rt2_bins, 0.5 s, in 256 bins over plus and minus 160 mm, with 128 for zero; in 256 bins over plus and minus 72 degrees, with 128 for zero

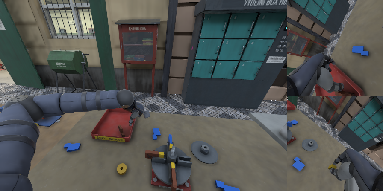R 450 -330 1054, 0 0 -100, 98 20 0, 0, tips 15 38 124, 17 58 125, 7 45 63, -10 43 56, -22 42 51. L 571 237 927, 4 24 -97, -97 23 1, 46, tips 15 -5 124, 15 -88 126, 6 -43 74, -10 -41 65, -22 -40 58. Base. Camera 135 32 1342, 82 30 -48, 34 -94 0

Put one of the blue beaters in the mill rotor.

0 128 128 128 128 128 128 255 128 128 128 128 128 128 128 128 128 128 128 128 128 128 128 158 48 104 157 122 184 133 128 128 128 128 128 128 128 128 128 128 128 128 128 129 129 128 128 128
